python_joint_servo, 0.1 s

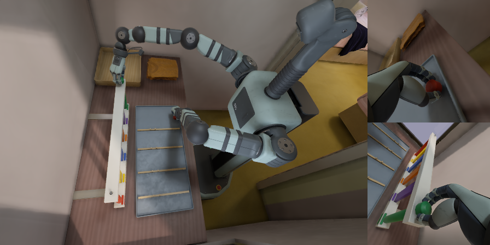R joints 108 23 31 35 -1 -69 -81, 664 -248 1057, 1 0 -100, 37 93 0, 23, tips 12 22 104, 21 56 105, 5 58 105, -9 36 47. L joints 89 -14 49 88 16 16 -68, 350 -191 807, 0 -1 -100, -25 97 -1, 23, tips 13 -21 104, 20 -55 105, 4 -58 105, -9 -35 48. Torso joints 778. Base. Camera 546 391 1727, -22 -49 -84, -98 11 19
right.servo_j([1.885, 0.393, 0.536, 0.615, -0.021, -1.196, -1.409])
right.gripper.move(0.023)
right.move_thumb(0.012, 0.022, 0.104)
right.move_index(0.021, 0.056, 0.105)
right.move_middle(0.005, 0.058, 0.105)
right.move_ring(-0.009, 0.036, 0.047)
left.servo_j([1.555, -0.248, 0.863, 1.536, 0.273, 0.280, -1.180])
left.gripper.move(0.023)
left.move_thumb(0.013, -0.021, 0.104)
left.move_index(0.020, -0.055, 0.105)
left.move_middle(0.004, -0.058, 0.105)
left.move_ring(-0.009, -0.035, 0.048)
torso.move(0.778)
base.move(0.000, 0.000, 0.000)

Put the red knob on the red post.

right.servo_j([1.877, 0.393, 0.536, 0.610, -0.021, -1.197, -1.411])
right.gripper.move(0.008)
right.move_thumb(0.015, 0.047, 0.095)
right.move_index(0.018, 0.043, 0.100)
right.move_middle(0.005, 0.046, 0.100)
left.servo_j([1.630, -0.225, 0.902, 1.564, 0.302, 0.233, -1.149])
left.gripper.move(0.008)
left.move_thumb(0.015, -0.046, 0.095)
left.move_index(0.018, -0.042, 0.101)
left.move_middle(0.004, -0.045, 0.100)
left.move_ring(-0.009, -0.036, 0.047)
